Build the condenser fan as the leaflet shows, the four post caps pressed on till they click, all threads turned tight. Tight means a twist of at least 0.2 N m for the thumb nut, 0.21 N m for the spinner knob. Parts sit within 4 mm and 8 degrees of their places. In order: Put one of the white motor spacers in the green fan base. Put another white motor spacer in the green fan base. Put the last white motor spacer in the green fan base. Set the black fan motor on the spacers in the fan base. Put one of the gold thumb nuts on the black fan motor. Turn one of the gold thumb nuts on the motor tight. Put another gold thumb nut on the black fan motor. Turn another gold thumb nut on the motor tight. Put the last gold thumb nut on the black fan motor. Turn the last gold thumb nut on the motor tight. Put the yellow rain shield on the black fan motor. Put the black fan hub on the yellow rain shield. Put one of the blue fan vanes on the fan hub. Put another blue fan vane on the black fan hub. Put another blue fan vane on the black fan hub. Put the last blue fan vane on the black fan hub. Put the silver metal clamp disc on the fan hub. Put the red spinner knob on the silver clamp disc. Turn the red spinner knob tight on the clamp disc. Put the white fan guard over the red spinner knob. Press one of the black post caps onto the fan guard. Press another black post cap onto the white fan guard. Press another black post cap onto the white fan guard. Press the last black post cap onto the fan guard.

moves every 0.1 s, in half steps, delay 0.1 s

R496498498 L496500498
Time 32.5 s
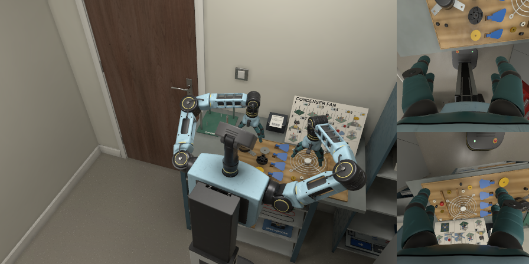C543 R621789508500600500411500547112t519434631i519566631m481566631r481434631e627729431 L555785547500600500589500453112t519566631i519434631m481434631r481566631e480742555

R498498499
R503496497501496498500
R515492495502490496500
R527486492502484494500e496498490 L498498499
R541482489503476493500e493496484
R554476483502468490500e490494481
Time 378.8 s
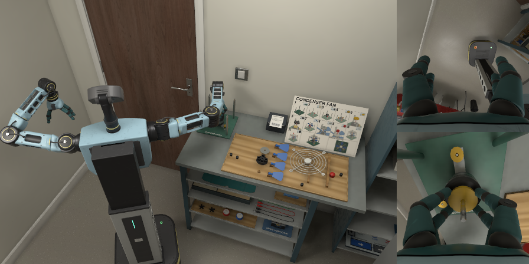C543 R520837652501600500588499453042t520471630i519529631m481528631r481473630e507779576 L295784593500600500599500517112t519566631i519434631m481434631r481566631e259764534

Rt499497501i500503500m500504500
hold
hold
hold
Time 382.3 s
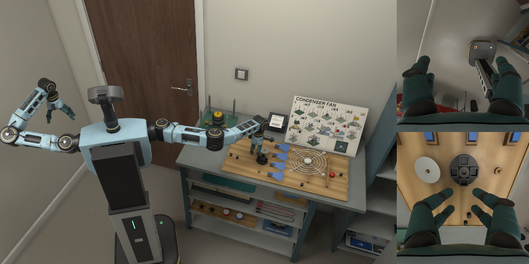C543 R572844570500600500465500406033t519476631i519525631m481524631r481475631e509775529 L295784593500600500599500517112t519566631i519434631m481434631r481566631e259764534

hold
hold
hold
hold
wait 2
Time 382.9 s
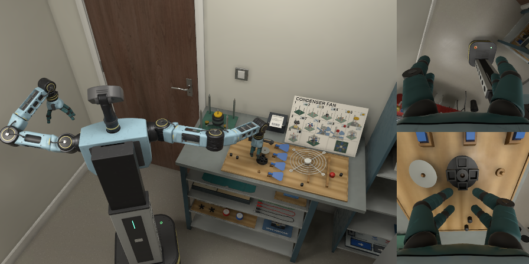C543 R572845570500600500464500407033t519476631i519525631m481524631r481475631e509775529 L295784593500600500599500517112t519566631i519434631m481434631r481566631e259763534

hold
R498500499
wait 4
R498510499
R498524499e499516502
R498536499502500501500
R498540499
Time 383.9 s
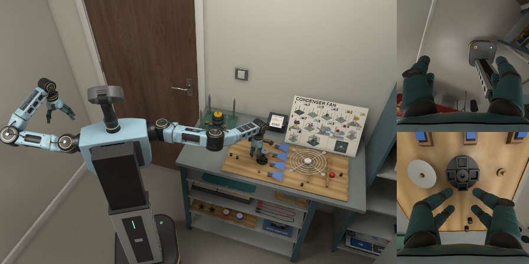C543 R572848570500600500464500407033t519476631i519525631m481524631r481475631e509777530 L295785593500600500599500517112t519566631i519434631m481434631r481566631e259764534

R498534499
R498526499
hold
hold
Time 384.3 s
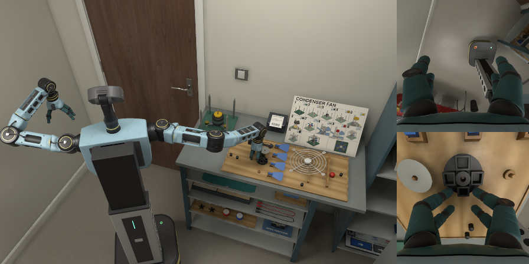C543 R572854570500600501464500407033t519476631i519525631m481524631r481475631e509779531 L295784593500600500599500517112t519566631i519434631m481434631r481566631e259764534

hold
Rt500505500i500495500m500495500r500505500
hold
Rt500505500m500495500
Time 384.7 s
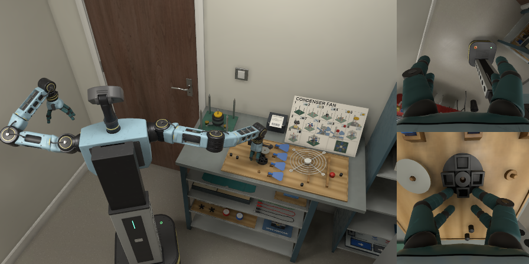C543 R572854570500600501464501407027t519479631i519522631m481521631r481478631e509779531 L295784593500600500599500517112t519566631i519434631m481434631r481566631e259764534

Rt500505500i500495500m500495500r500505500
Rt500505500i500495500m500495500r500505500
Rt500505500i500495500m500495500
Rt499500500i500501500m500495500r500505500
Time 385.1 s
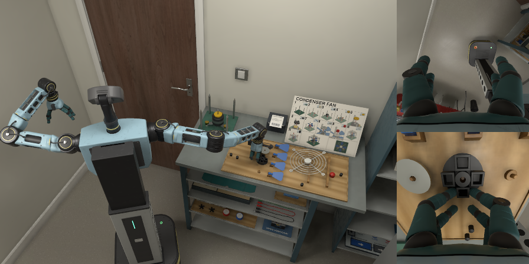C543 R572854570500600501464501407019t519483631i519518631m481516631r481483631e509779531 L295784593500600500599500517112t519566631i519434631m481434631r481566631e259764534

Rt500499500m500495500r500505500
Rm500495500
Ri500499500m500495500r500505500
Rm500495500r500505500
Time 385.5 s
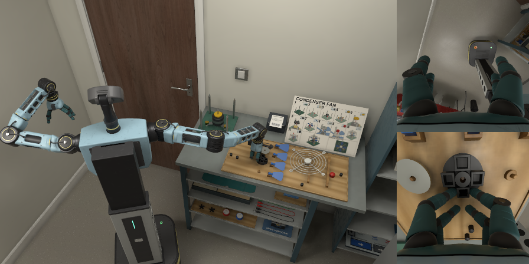C543 R572854570500600501464501407021t519482631i519519631m481511631r481488631e509779531 L295784593500600500599500517112t519566631i519434631m481434631r481566631e259764534

Rm500495500
Rm500495500r500505500
Rr500505500
Rt500504499i500494498m500496498r500504498
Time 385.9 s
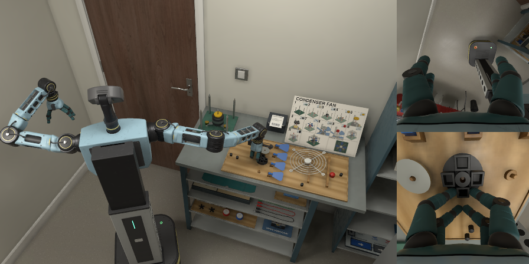C543 R572854570500600501464501407021t519482631i519519631m481506632r481492631e509779531 L295784593500600500599500517112t519566631i519434631m481434631r481566631e259764534

Rt500509497i500486495m500489494r500511494
Rt500514495i500480492m500482490r500517490
Rt500513495i500480492m500482490
Rt500513495r500517491
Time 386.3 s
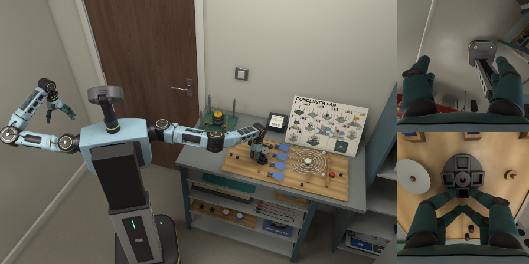C543 R572854570500600501464501407016t519484631i519517631m481505630r481494630e509779531 L295784593500600500599500517112t519566631i519434631m481434631r481566631e259764534

R498494499
R498488499
R499482497
R499478497
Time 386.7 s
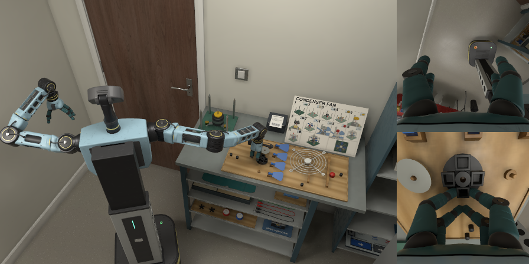C543 R572853570500600501464501407016t519485631i519517631m481505630r481494630e509779530 L295784593500600500599500517112t519566631i519434631m481434631r481566631e259764534

R499472497
R498468499
R498462499
R498458499
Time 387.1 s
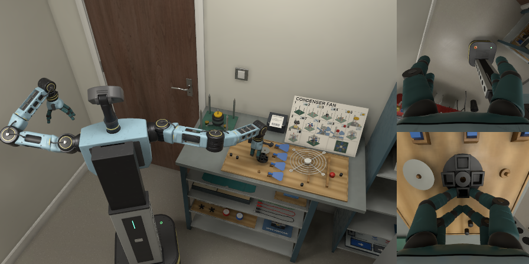C543 R572848570500600501464501407016t519485631i519517631m481505630r481494630e509777529 L295784593500600500599500517112t519566631i519434631m481434631r481566631e259764534

R498460499
R498466499
hold
hold
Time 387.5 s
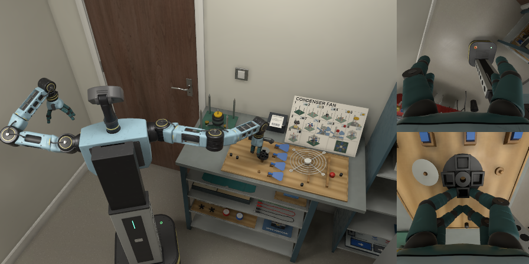C543 R572842570500600501464501407016t519485631i519517631m481505630r481494630e509775528 L295784593500600500599500517112t519566631i519434631m481434631r481566631e259764534

R499496497
hold
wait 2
R497476501
R493452508e500492496
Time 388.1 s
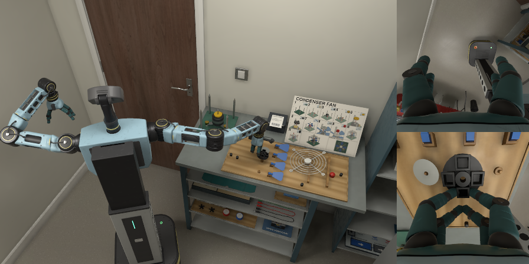C543 R572841570500600501464501407016t519485631i519517631m481505630r481494630e509774528 L295784593500600500599500517112t519566631i519434631m481434631r481566631e259764534

R479420526
R463402550498498499500
R445398577
R430404597
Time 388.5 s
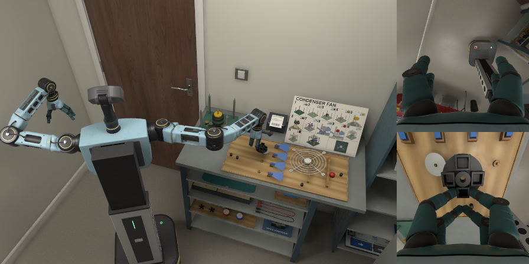C543 R567827577501600500464500407016t519485631i519517631m481505630r481494630e508770528 L295784593500600500599500517112t519566631i519434631m481434631r481566631e259764534

R418418611e509486532
R412430620
R411440623500498500500
R407448626
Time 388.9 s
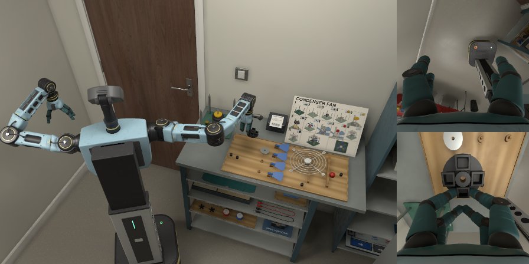C543 R554815596501600500465500406016t519485631i519517631m481505630r481494630e510768534 L295784593500600500599500517112t519566631i519434631m481434631r481566631e259764534

R407454628498498499500
R405460627
R404464629
R404466629500498500500
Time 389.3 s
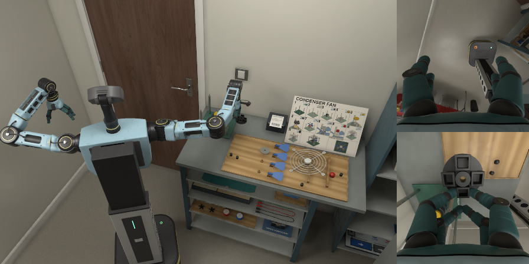C543 R539808617502600498466499406016t519485631i519517631m481505630r481494630e512768548 L295784593500600500599500517112t519566631i519434631m481434631r481566631e259764534

R404472629
R404480629
R407492628
R408508625500500500500e460526624
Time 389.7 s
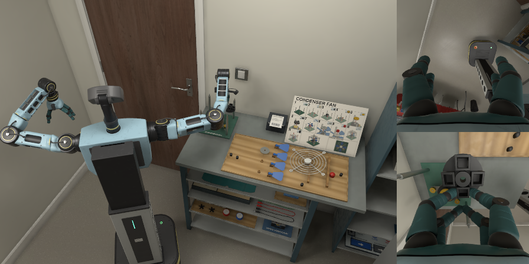C543 R524804639501600498466499406016t519485631i519517631m481505630r481494630e509773568 L295784593500600500599500517112t519566631i519434631m481434631r481566631e259764534

R419532609e460522603
R433554589501498498500e467518575
R455566557
R477564530
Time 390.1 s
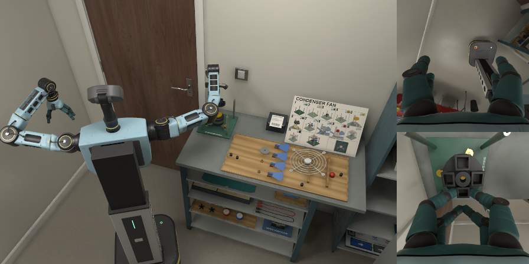C543 R512811655502600497467498406016t519485631i519517631m481505630r481494630e504776583 L295785593500600500599500517112t519566631i519434631m481434631r481566631e259764534

R492546510
R497524501
hold
hold
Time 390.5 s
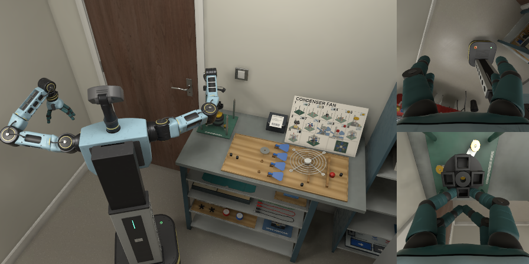C543 R511817657502600498467499406016t519485631i519517631m481505630r481494630e503778583 L295784593500600500599500517112t519566631i519434631m481434631r481566631e259764534

hold
hold
hold
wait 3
R499508497
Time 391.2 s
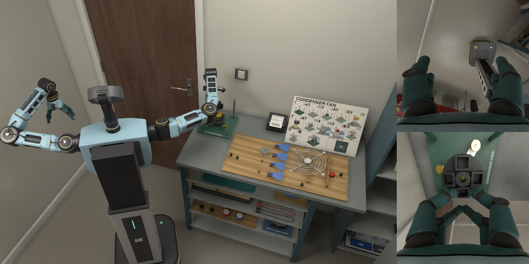C543 R511817657502600498467499406016t519485631i519517631m481505630r481494630e503778583 L295784593500600500599500517112t519566631i519434631m481434631r481566631e259764534

R499516497498502499500
R500522496
R499522497
R499518497
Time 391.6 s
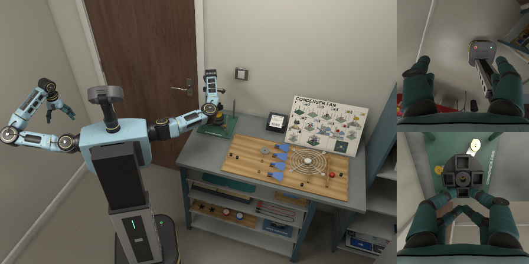C543 R511821657502600497466498406016t519485631i519517631m481505630r481494630e503778583 L295785593500600500599500517112t519566631i519434631m481434631r481566631e259764534

R499516497
R499512497
R499512497
hold
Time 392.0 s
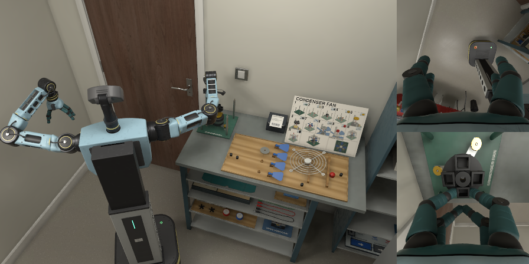C543 R511823657502600497466498406016t519485631i519517631m481505630r481494630e504779583 L295784593500600500599500517112t519566631i519434631m481434631r481566631e259764534

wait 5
R500498496
hold
hold
hold
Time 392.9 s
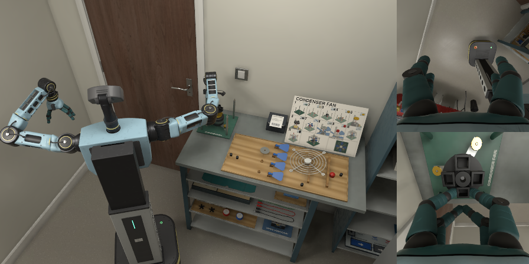C543 R511824657502600497466498406016t519485631i519517631m481505630r481494630e504779582 L295785593500600500599500517112t519566631i519434631m481434631r481566631e259764534

R499506497t500515494i500476489m500479487r500521488
R499514497t500522489i500466480m500469478r500530479
R499526497t500523488i500464479m500468476r500532477
R499534497t500524488m500468476
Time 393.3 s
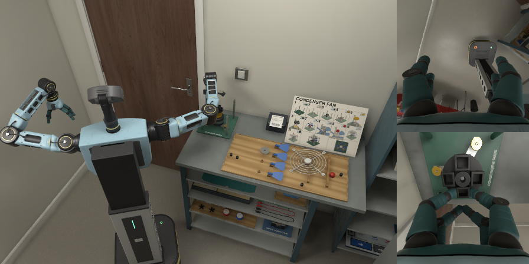C543 R511825657502600497466498406015t519485630i519516631m481504630r481495630e504779582 L295785593500600500599500517112t519566631i519434631m481434631r481566631e259764534

R500538496t500523488i500464478
R502536496
R500528496
R499518497t500518492i500471485m500475483r500525484
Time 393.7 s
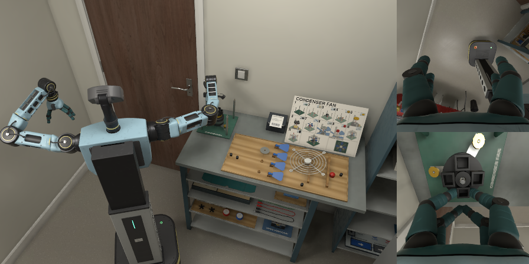C543 R511832657502600497467498406015t519485630i519516631m481504630r481495630e504780582 L295785593500600500599500517112t519566631i519434631m481434631r481566631e259764534

Rt500506498i500490497m500491496r500509496
Rt500499500i500501500m500501500r500499500
Rt500497500i500503500m500503500r500497500
Rt500495500i500505500m500505500r500495500
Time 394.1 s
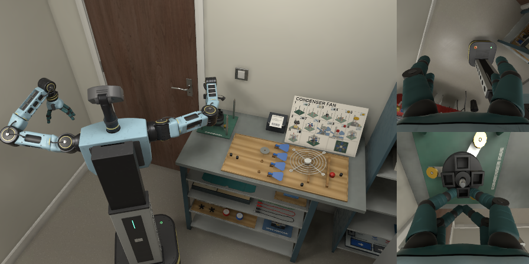C543 R511833657502600497466498406018t519484630i519518631m481506631r481493631e504781582 L295785593500600500599500517112t519566631i519434631m481434631r481566631e259764534

Rt500489500i500510500m500516500r500485500
Rt500488500i500508499m500516500r500485500
Rt500493501i500503500
Ri500499500m500507500
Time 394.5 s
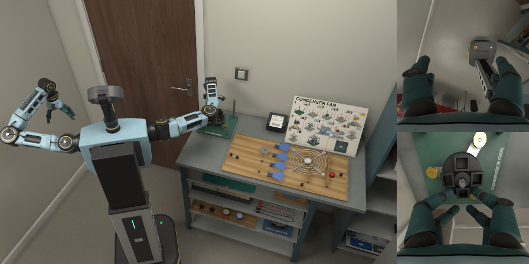C543 R511833657502600497466498406037t519473631i519526631m481519631r481481631e504781582 L295785593500600500599500517112t519566631i519434631m481434631r481566631e259764534

Rt500504500r500497500
Rt500504500
hold
hold
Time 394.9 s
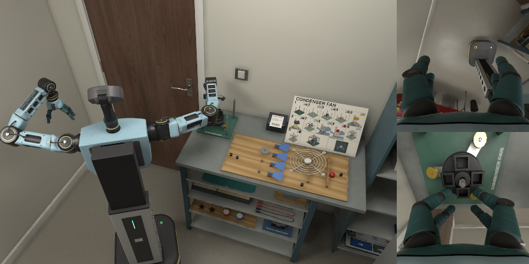C543 R511833657502600497466498406033t519475631i519524631m481523631r481476631e504781582 L295785593500600500599500517112t519566631i519434631m481434631r481566631e259764534

hold
R500484496t500501500
R502468496
R503442493501506503500
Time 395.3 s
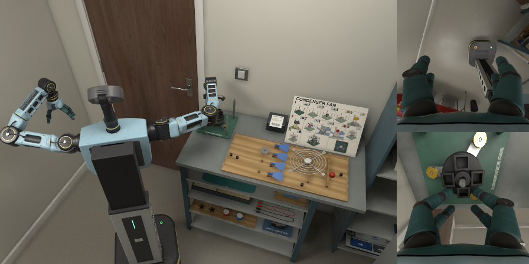C543 R511832657502600497466498406033t519476631i519524631m481524631r481476631e504780581 L295785593500600500599500517112t519566631i519434631m481434631r481566631e259764534

R507422488501516503500
R519404473501530503500
R534398458502544505500t500505500i500495500m500495500r500504501
R552408437504554506500
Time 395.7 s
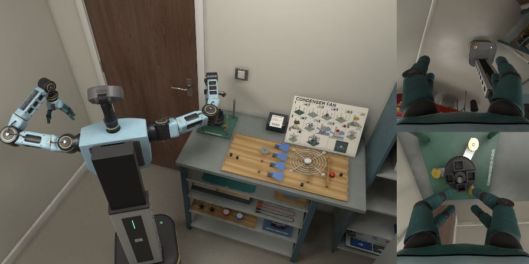C543 R513820654501600498457498410032t519476631i519524631m481524631r481476631e505777579 L295785593500600500599500517112t519566631i519434631m481434631r481566631e259764534

R564426422504560506500t500505500i500495500
R572450413506564507500t500503499i500496499m500496499r500504499
R576470410506568507500t500507498i500489497m500490497r500511497
R576486410506570507500t499500500i500499500m500500501r500501500
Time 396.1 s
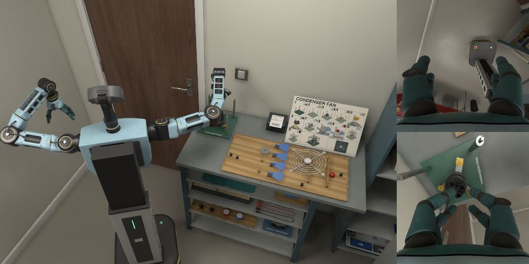C543 R523808642497600502429499430021t519482631i519519631m481518631r481481631e510773567 L295784593500600500599500517112t519566631i519434631m481434631r481566631e259764534

R573498411507572505500t500499501m500502501
R572506413507574503500e508480406
R570512412509574504500i500503501e505484413
R570516414510574502500m500501500r500499500
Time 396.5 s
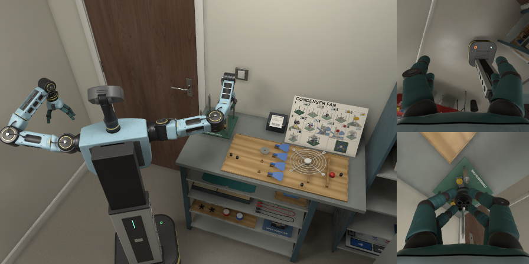C543 R535808628496600508407499464019t519482631i519517631m481518631r481482631e512769552 L295784593500600500599500517112t519566631i519434631m481434631r481566631e259764534

R567520415510574502500
R566522417511576500500
R566522419509576499500
R565522421510578497500
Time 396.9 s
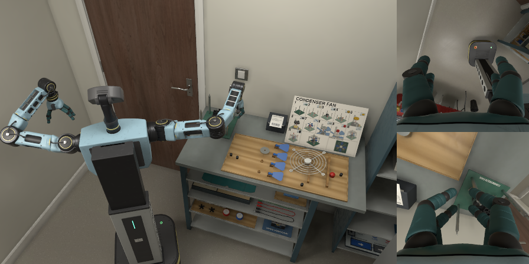C543 R547812615500599515400499507020t519482631i519518631m481519631r481481631e511767539 L295784593500600500599500517112t519566631i519434631m481434631r481566631e259764534

R563522420509576495500e487496441
R563522420509576495500e485500442
R563524420509576493500
R566524419507578492500
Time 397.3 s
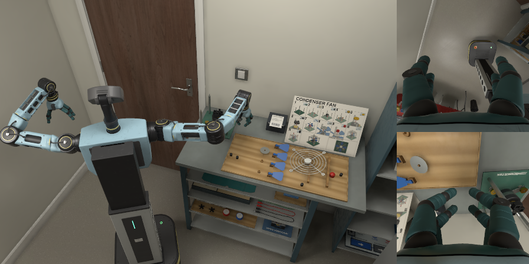C543 R558816602509598518413499549021t519482631i519518631m481519631r481481631e508766529 L295784593500600500599500517112t519566631i519434631m481434631r481566631e259764534

R566524419507576492500
R566524419506576491500
R567526420506574491500e491500479
R567528420504574491500e495502487
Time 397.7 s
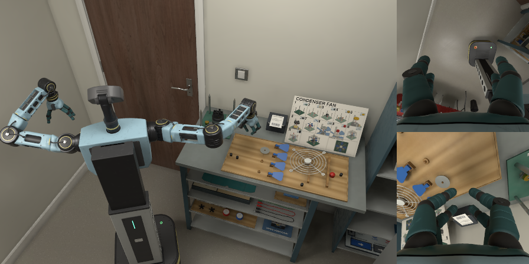C543 R569820589521597516442499581021t519482631i519518631m481519631r481481631e506765524 L295784593500600500599500517112t519566631i519434631m481434631r481566631e259764534

R568530418502574490500e495502491
R568532418502572490500e500502500
R571536417500570489500e504504510
R571542417500568489500e510512519
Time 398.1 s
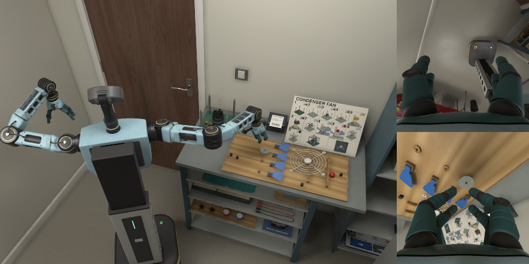C543 R581825576530595507480499598021t519482631i519518631m481519631r481481631e506766524 L295784593500600500599500517112t519566631i519434631m481434631r481566631e259764534

R572548415498566488500
R570558418497560490500
R563568426497554490500
R548568446497544492500
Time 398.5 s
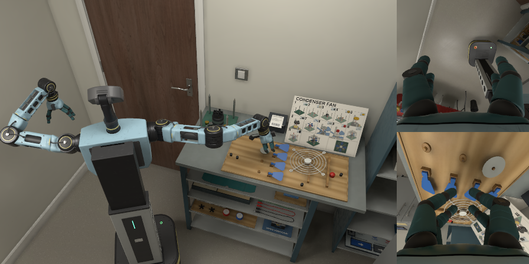C543 R593834562535594494517500599021t519482631i519518631m481519631r481481631e509770529 L295784593500600500599500517112t519566631i519434631m481434631r481566631e259764534

R529560466499532493500
R513540484498518495500
hold
hold
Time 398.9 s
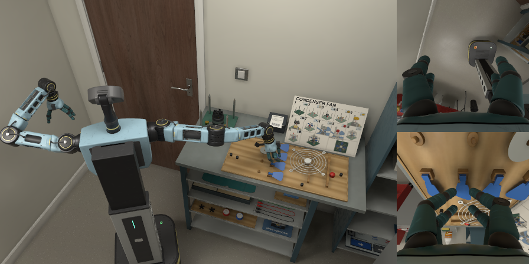C543 R599844556536592487534500594021t519482631i519518631m481519631r481481631e510773534 L295784593500600500599500517112t519566631i519434631m481434631r481566631e259764534

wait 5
R497498501
hold
hold
hold
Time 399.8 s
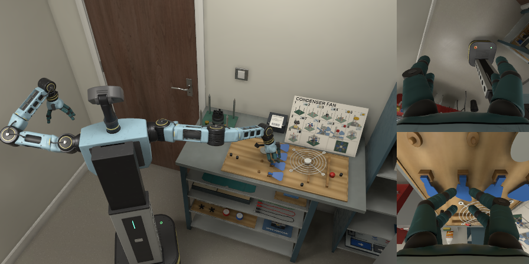C543 R598844556536592487534500594021t519482631i519518631m481519631r481481631e510773535 L295784593500600500599500517112t519566631i519434631m481434631r481566631e259764534

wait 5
R499512497502502501500
R499524497
R498536499
R498540499
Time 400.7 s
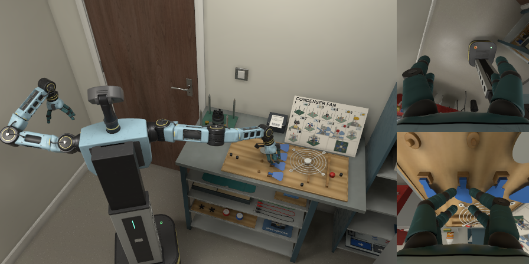C543 R598847556536592487535500594021t519482631i519518631m481519631r481481631e511775536 L295784593500600500599500517112t519566631i519434631m481434631r481566631e259764534

R498534499
R498524499
R498512499
hold
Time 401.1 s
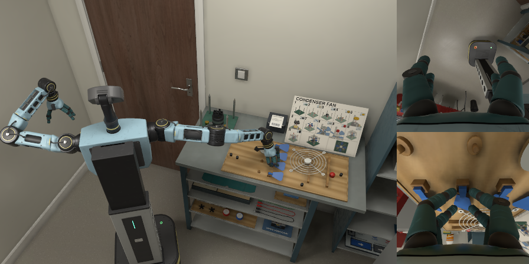C543 R598853556536592487535500594021t519482631i519518631m481519631r481481631e511777537 L295784593500600500599500517112t519566631i519434631m481434631r481566631e259764534

hold
Rt500506500i500495500m500495500r500505500
hold
Rt500506500i500495500r500505500
Rt500500499i500499500m500495500r500505500
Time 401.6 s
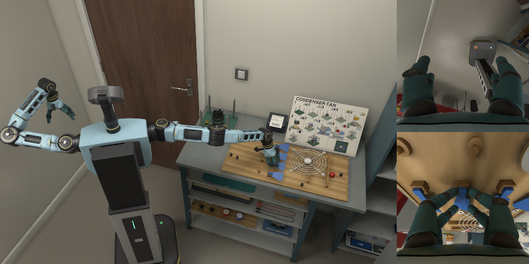C543 R598853556536592487535500594015t519485632i519516631m481516631r481485631e511777537 L295784593500600500599500517112t519566631i519434631m481434631r481566631e259764534

Rm500501500r500505500
Rm500501500r500505500
Rr500505500
Rr500505500
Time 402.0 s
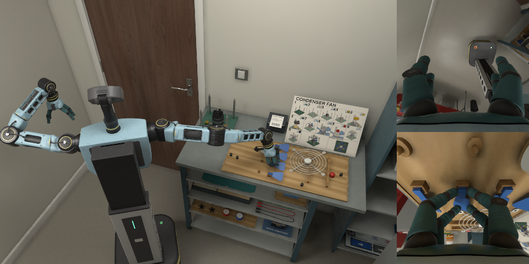C543 R598853556536592487535500594015t519484631i519515631m481515631r481490631e511777538 L295784593500600500599500517112t519566631i519434631m481434631r481566631e259764534

Rr500505500
Rt500504499i500492497m500492497r500506497
Rt500505498i500490496m500490496r500506496
Rr500505497
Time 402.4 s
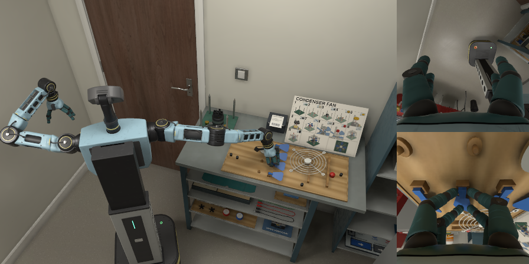C543 R598853556536592487535500594012t519485631i519514631m481514631r481496630e511777538 L295784593500600500599500517112t519566631i519434631m481434631r481566631e259764534

Rt500505498i500493498m500493498
Rt500506498i500493498m500492498r500503499
Rt500507498i500492497m500491497r500504498
Rt500508497i500491496m500490496r500505497
Rt500509497i500489496m500488495r500506497
R499498497m500487495r500507497
R499494497t500510496i500487494m500486494r500507496
